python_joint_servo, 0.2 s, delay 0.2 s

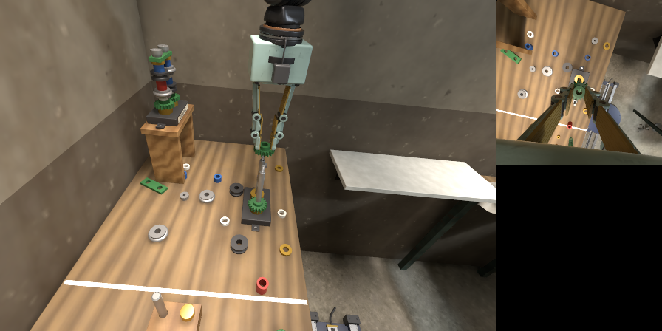R joints -13 28 104 0 48 35, 735 167 249, 0 0 -100, -37 -93 0, 29. Torso joints 143. Base. Camera 301 462 566, 68 -39 -62, -44 -89 8
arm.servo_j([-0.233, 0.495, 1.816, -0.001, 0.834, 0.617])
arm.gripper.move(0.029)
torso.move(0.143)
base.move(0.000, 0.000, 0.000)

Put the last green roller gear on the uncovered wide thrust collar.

arm.servo_j([-0.234, 0.506, 1.833, -0.003, 0.800, 0.823])
arm.gripper.move(0.018)
